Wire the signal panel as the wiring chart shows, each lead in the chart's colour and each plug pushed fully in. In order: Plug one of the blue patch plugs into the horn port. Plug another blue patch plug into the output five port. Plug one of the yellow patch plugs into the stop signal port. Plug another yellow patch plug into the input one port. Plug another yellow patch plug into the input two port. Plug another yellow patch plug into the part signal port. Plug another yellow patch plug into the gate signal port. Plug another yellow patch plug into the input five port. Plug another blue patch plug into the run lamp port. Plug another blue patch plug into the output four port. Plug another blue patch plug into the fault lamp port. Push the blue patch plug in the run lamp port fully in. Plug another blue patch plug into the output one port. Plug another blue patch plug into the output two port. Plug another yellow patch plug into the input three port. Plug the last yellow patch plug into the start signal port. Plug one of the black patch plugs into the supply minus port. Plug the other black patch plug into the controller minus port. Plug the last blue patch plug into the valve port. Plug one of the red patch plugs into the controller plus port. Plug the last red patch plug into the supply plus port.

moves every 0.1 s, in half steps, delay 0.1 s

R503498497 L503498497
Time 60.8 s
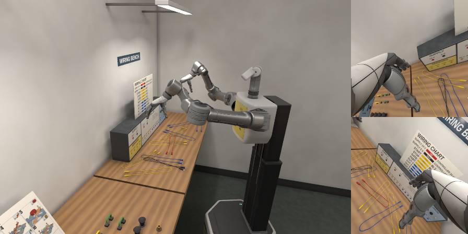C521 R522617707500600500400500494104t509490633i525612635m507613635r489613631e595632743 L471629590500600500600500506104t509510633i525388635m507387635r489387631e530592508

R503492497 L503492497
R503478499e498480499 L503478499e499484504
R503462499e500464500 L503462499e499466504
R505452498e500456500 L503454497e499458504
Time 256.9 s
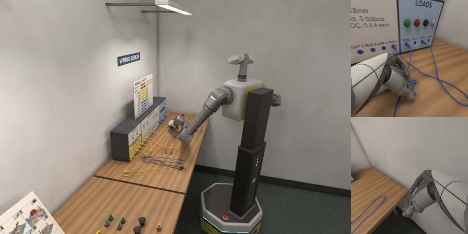C521 R626682807440580491486500599012t516530622i518571624m507547580r489544571e741647749 L504724749527580553589500454012t516469622i518429623m507453580r489457571e523683622

L501516498
L501510498
L499506497
hold
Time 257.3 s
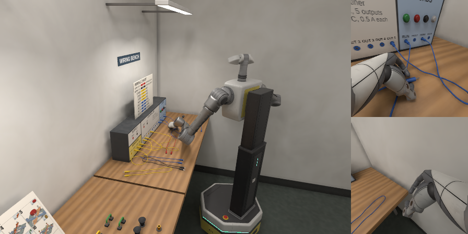C521 R626682807440580492486500599012t516530622i518571624m507547580r489544571e741647749 L504727749527580553589500454012t516469622i518429623m507453580r489457571e524684623

hold
Lt500498500i500502500
Lt501495500i501505500
hold
Lt501496500i501505500
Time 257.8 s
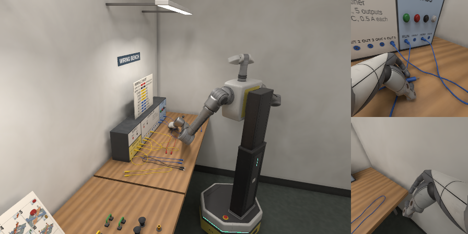C521 R626682807440580492486500599012t516530622i518571624m507547580r489544571e741647749 L504727749527580553589500454008t517466622i518432624m507453580r489457571e524684623

Lt501496500i500505500
Lt501496500i500505500
Lt500496500i500505500
Lt500500501i500501500
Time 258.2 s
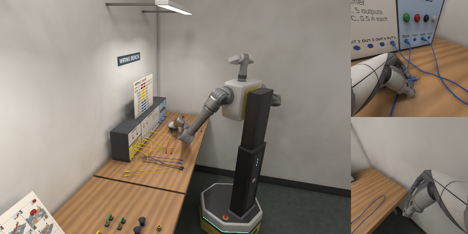C521 R626682807440580492486500599012t516530622i518571624m507547580r489544571e741647749 L503727749527580553589500454001t518462622i519437624m507453580r489457571e524684623

Lt500495499i501505498m500500499r500500499
Lt501490497i502510496m500500496r500500497
Lt501488495i502513494
Lt501488495m500500497r500500497
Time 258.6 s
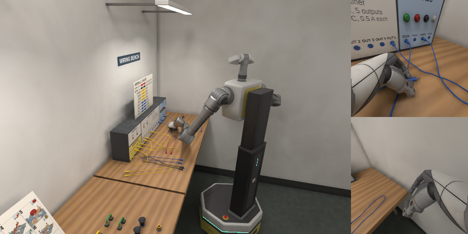C521 R626682807440580492486500599012t516530622i518571624m507547580r489544571e741647749 L504727749527580553589500454000t518461622i519438624m507453576r489457568e524684623

Lt501488496m500500497r500500497
Lt501489496m500500497r500500497
Lt501489496m500500497r500500497
L501498496t501489496m500500497r500499497
